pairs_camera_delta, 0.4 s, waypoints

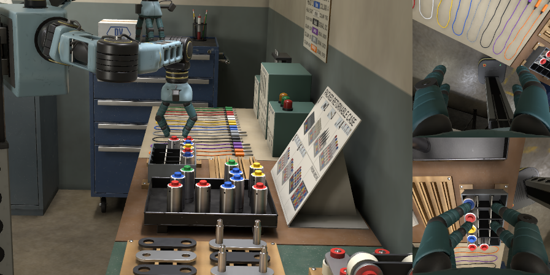R -81 -19 1807, -3 96 27, -100 -2 -2, 32, tips 19 -24 131, 19 24 131, -19 24 131, -19 -24 131. L -189 -320 2227, -3 97 25, 44 24 -86, 112, tips 19 66 131, 19 -66 131, -19 -66 131, -19 66 131. Base. Camera 603, 3 -97 -26

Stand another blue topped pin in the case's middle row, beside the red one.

R: position x=+10 y=+52 z=-153 rotation rx=-0.6 ry=+0.0 rz=+0.1 grip=+1 thumb thumb_x=+0 thumb_y=+0 thumb_z=+0 index index_x=+0 index_y=+1 index_z=+1 middle middle_x=+0 middle_y=+0 middle_z=+0 ring ring_x=+0 ring_y=+0 ring_z=+0 | L: position x=+0 y=+0 z=+0 rotation rx=+0.1 ry=+0.0 rz=+0.0 | base forward=+0 left=+0 turn_left=+0.0
